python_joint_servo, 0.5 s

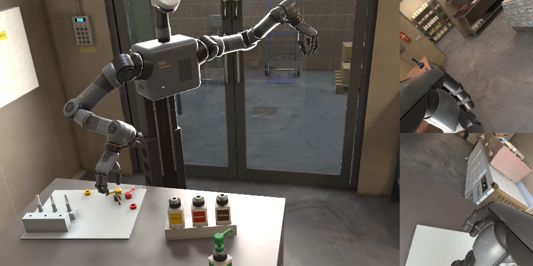R joints -30 50 2 129 8 -87 88, 366 -480 1047, 1 1 -100, 38 -92 -1, 54, tips 17 11 123, 27 82 125, 6 82 125, -13 40 67. L joints -25 81 54 118 74 -91 37, 426 538 1380, 0 0 -100, -90 -44 0, 5, tips 17 -36 124, 24 -57 125, 6 -57 125, -13 -40 67. Torso joints 856. Base. Camera 1709 -929 1906, -76 49 -43, 57 82 -7
right.servo_j([-0.525, 0.865, 0.030, 2.254, 0.147, -1.514, 1.540])
right.gripper.move(0.054)
right.move_thumb(0.017, 0.011, 0.123)
right.move_index(0.027, 0.082, 0.125)
right.move_middle(0.006, 0.082, 0.125)
right.move_ring(-0.013, 0.040, 0.067)
left.servo_j([-0.442, 1.408, 0.945, 2.064, 1.291, -1.586, 0.640])
left.gripper.move(0.005)
left.move_thumb(0.017, -0.036, 0.124)
left.move_index(0.024, -0.057, 0.125)
left.move_middle(0.006, -0.057, 0.125)
left.move_ring(-0.013, -0.040, 0.067)
torso.move(0.856)
base.move(0.000, 0.000, 0.000)

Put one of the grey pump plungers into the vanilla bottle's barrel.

right.servo_j([-0.889, 0.781, 0.315, 2.219, 0.219, -1.189, 1.387])
right.gripper.move(0.055)
left.servo_j([-0.442, 1.409, 0.944, 2.064, 1.291, -1.586, 0.641])
left.move_middle(0.006, -0.058, 0.125)
left.move_ring(-0.013, -0.041, 0.067)
